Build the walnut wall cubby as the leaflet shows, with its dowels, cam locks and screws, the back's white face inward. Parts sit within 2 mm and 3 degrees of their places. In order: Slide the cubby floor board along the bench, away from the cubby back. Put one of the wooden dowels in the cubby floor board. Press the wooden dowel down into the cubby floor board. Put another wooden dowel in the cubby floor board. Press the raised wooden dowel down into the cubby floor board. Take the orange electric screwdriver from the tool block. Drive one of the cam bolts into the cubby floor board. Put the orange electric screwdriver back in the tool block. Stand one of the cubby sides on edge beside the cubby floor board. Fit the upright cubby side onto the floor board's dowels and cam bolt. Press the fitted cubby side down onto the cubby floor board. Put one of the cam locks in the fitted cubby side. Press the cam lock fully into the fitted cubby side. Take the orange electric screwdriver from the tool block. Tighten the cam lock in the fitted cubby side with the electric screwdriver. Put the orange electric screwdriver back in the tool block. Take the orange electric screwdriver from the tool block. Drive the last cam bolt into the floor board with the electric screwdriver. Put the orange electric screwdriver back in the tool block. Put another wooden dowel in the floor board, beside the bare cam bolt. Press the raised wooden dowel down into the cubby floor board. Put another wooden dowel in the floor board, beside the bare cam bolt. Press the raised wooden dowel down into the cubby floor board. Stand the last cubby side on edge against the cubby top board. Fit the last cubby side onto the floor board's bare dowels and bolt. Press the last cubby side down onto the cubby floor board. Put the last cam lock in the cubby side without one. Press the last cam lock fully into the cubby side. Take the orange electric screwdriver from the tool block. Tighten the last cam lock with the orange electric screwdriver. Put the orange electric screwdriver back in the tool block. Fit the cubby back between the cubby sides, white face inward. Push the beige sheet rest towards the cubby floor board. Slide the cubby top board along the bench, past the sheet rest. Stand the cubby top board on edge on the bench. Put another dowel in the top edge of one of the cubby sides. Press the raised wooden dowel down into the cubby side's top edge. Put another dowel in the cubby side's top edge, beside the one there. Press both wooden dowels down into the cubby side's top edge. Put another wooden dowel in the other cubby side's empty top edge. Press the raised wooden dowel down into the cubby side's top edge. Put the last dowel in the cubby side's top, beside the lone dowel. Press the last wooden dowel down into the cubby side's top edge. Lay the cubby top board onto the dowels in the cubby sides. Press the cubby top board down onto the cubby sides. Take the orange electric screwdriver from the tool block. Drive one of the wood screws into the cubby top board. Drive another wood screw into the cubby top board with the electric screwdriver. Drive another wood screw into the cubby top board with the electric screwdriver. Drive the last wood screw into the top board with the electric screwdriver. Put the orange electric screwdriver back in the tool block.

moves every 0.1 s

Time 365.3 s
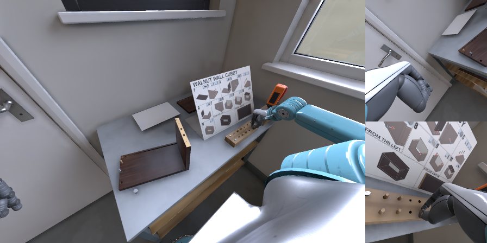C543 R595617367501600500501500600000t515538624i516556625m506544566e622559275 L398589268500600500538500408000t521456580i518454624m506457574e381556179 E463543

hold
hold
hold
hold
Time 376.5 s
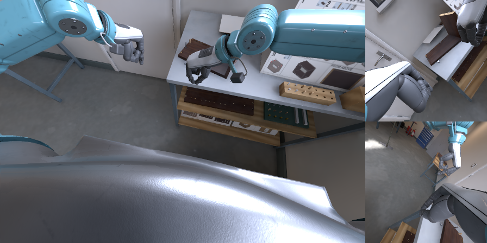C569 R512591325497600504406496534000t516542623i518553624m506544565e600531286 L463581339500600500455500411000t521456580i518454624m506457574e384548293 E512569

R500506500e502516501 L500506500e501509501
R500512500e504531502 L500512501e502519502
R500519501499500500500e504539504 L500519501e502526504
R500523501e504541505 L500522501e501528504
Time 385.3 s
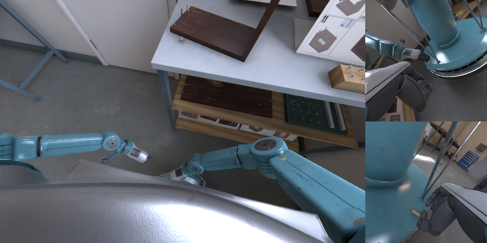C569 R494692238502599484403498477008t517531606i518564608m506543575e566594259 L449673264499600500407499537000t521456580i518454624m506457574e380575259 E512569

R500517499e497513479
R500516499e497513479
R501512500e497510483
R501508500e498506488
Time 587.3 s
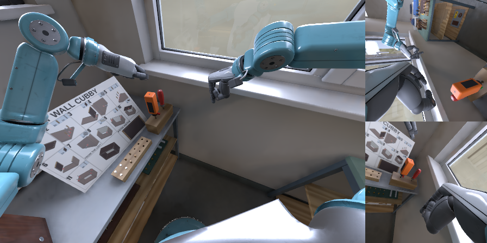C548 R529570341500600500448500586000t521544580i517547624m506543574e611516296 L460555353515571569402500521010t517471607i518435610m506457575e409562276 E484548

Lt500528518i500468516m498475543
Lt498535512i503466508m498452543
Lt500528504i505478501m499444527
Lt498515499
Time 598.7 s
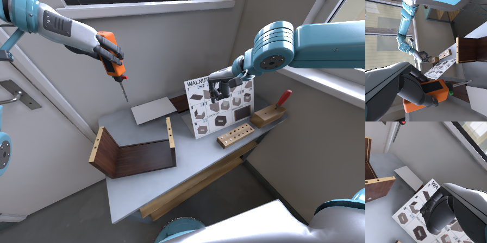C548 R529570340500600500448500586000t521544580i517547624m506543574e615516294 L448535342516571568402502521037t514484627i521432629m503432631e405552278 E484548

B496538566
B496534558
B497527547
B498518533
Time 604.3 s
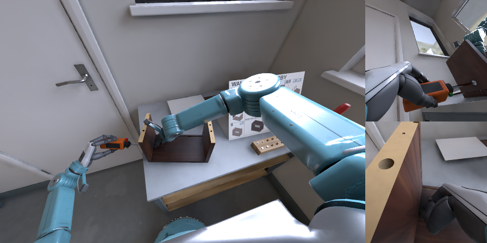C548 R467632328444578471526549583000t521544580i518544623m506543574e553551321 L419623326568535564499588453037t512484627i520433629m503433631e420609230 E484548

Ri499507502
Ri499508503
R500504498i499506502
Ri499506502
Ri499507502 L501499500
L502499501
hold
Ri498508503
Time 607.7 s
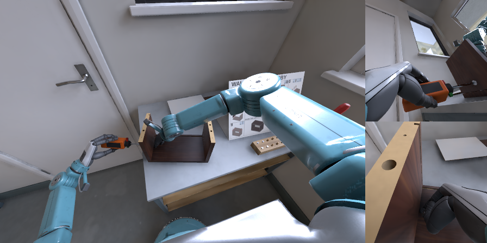C548 R467632328444578471526549583000t521544580i518546624m506543574e553551321 L420623327568535564499588453037t511484627i520433629m503432631e421609230 E484548

Ri497517504 L502500500
R499506499 L503500500
Ri497518504 L504500500
R498506499i497519504 L505501500
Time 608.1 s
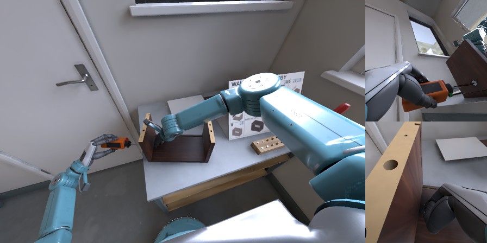C548 R467632328444578471526549583000t521544580i517546624m506543574e553551321 L420623327568535565499588453037t510484627i520433629m503432631e421610230 E484548

R497506499 L505501500
R497506500i497520504 L506501501
R497507500 L507501501
R497507499 L507501501
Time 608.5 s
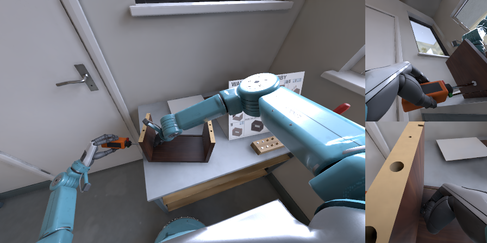C548 R466631328444578471526549583000t521544580i517547624m506543574e552551321 L421622327568535565499589453037t510484627i520433629m502432631e421610230 E484548

R496507499
R496507499i497520504 L507502500
R496507499 L508502500
Ri497521504
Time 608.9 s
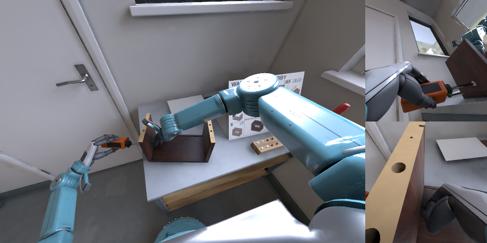C548 R466631329445578471526549583000t521544580i517547624m506543574e552551321 L421623327568535565499588453036t509484627i520433629m502432631e422610229 E484548

hold
hold
hold
Ri496522504
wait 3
Ri496523504
R495507499
R494507499 L508502501
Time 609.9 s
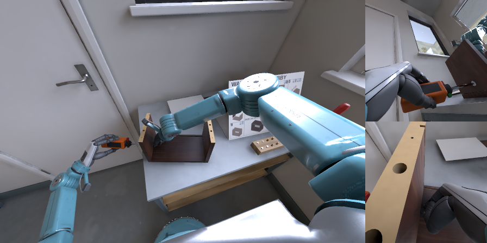C548 R466631329445578471526549583000t521544580i517547624m506543574e552551321 L421622327568535565499588453036t508484627i520433629m502432631e422610229 E484548

R493507499 L509502501
R492507499i496524504e492502499 L510502501e501500499
hold
hold
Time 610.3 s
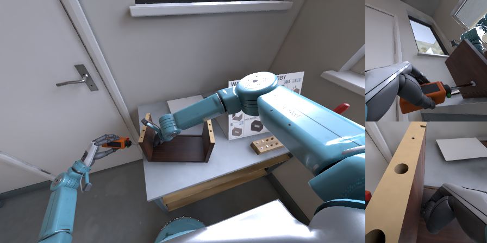C548 R466632329445579471527549583000t521544580i517547624m506543574e551550321 L422623327567536565499588453036t506484627i520433629m502433631e421610229 E484548

hold
Ri496524504
R492507499
hold
Ri496525504
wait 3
L508502501
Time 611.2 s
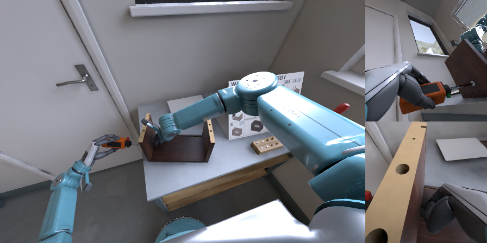C548 R466631329445579471527549583000t521544580i517548624m506543574e551550321 L422623327567536565499588453036t506484626i520432629m502433631e421610228 E484548

R491507500 L509501501
R490507500 L510501501
R489507499 L511502502
hold
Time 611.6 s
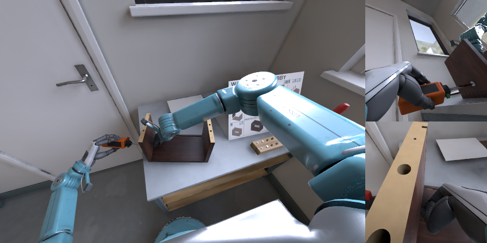C548 R466631329446579471527549583000t521544580i517548624m506543574e550550321 L422623327567536565499588452037t504484626i520432629m502433631e422610228 E484548

L510502501
L510502501
hold
R489508500i497525504
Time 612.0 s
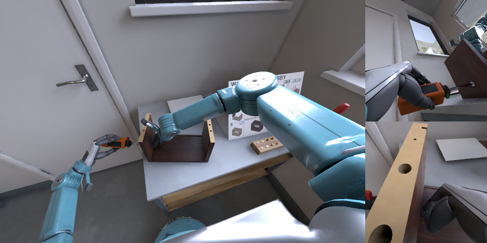C548 R466631329446579471527549583000t521544580i517548625m506543574e550550321 L423623327567536565499588452037t504484626i520432629m502433631e422610228 E484548

hold
hold
hold
hold
hold
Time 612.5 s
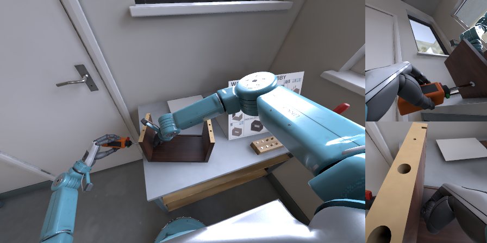C548 R466631329446579471527549583000t521544580i517548624m506543574e550550321 L423623327567536565499588452037t504484626i520432629m502433631e422610228 E484548

hold
hold
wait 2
L510502501
R488507499 L511502501
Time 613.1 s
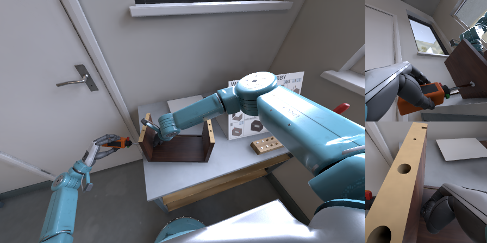C548 R466631329446579471527549583000t521544580i517548624m506543574e550550321 L423622327567536565499588452037t504484626i520432629m502433631e422610228 E484548

hold
Ri497526504 L512503501
R487508500
hold
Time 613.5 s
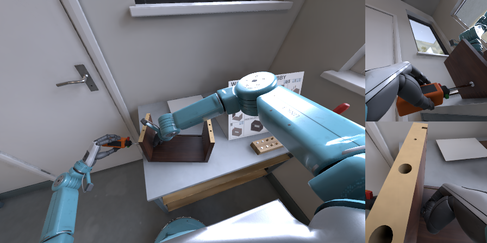C548 R466631329446579471527549583000t521544580i517548624m506543574e550550322 L423622327567536565499588452037t503484626i520431629m502433631e422611228 E484548

R499501501500500500500 L499501501500500500500
hold
hold
hold
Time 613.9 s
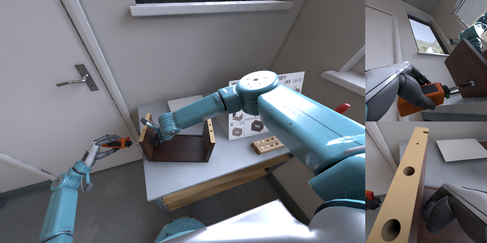C548 R466630328446579471527549583000t521544580i516553626m506543574e551549321 L423623327566537565499588452037t505485626i521432629m503434631e422611227 E484548

hold
Ri498519503
hold
hold
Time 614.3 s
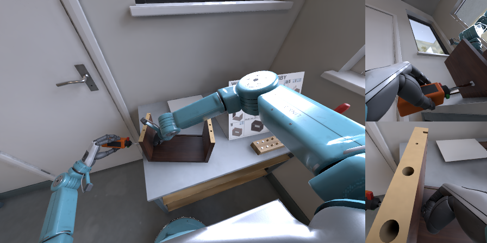C548 R466630328446579471527549583000t521544580i516553626m506543574e551550321 L423623327566537565499588452037t505485626i521432629m503434631e422611227 E484548

Ri498518503
Ri498516503
hold
R500504501i498515503 L500500501
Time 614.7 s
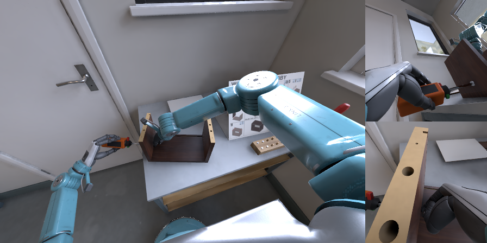C548 R466630328446579471527549583000t521544580i516553626m506543574e551550321 L423623327566537565499588452037t505485626i521433629m503434631e422611227 E484548

R502503501i498514503 L497500501
R504501503 L492500501
R508500506500500500500i499513502 L486500501
R510499508500500501500i499511502 L484500500
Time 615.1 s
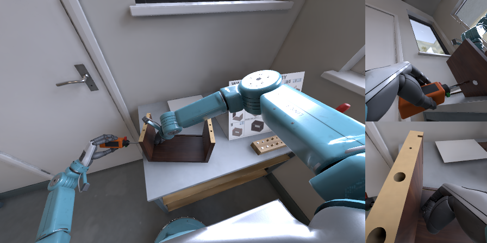C548 R468629330445579471527549583000t521544580i516558627m506543574e553549321 L419623327567536565499588452037t508486627i521432629m503434631e421610229 E484548

R510500507 L484500500
R508500505i499505501 L488500500
Ri499504501 Lt503479498m500510497
R502501501i499502500 L498500500t503481499i499510498m500511497
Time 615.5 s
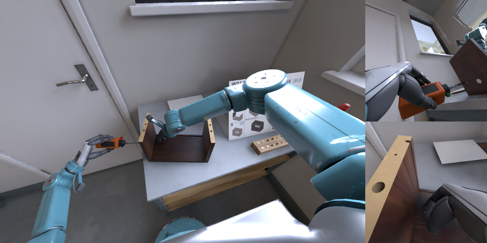C548 R470629331445578471527549583000t521544580i516559627m506543574e556549321 L415623327567536565499588452038t508486627i521432629m503435631e418608230 E484548

Lt502482500m500512498
Ri499500500 Lt502482500i499510498m501512498
Ri500498500 Lt502481500i499509499m501511498
Ri500496499 Lt501481500i499509499m501511498
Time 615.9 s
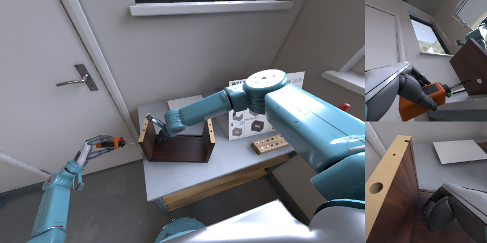C548 R470629331445578471527549583000t521544580i516558627m506543574e556549321 L415623327567536565499588452038t508489627i519434629m502437632e417608230 E484548

Ri501495498
Ri501496499
Ri501496499
Ri501494499
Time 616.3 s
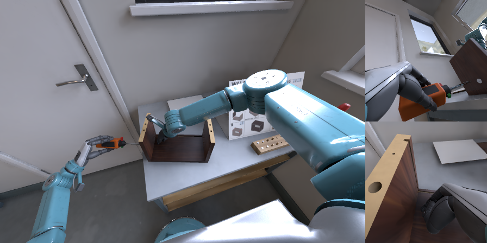C548 R470629331445578471527549583000t521544580i517552625m506543574e556549321 L415623327567536565499588452038t507489627i519434629m502438633e418608230 E484548

hold
hold
R506493504 L501493506502502502500
R514485507 L503486514504504505500
